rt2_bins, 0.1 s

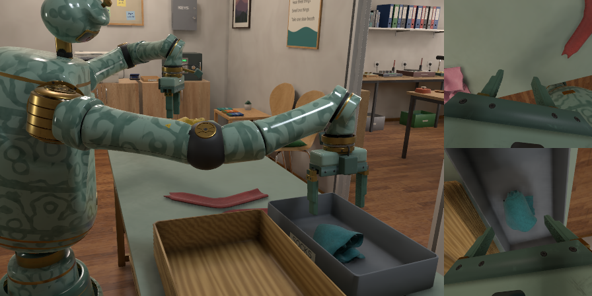R 649 -422 122, 2 -11 -99, 100 1 2, 105. L 419 206 212, 1 0 -100, -50 -87 -1, 60. Base. Camera 162 -1093 469, 30 91 -28, 95 -31 2

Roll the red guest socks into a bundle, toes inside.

0 128 128 128 128 128 128 11 128 128 128 128 128 128 117 128 128 128
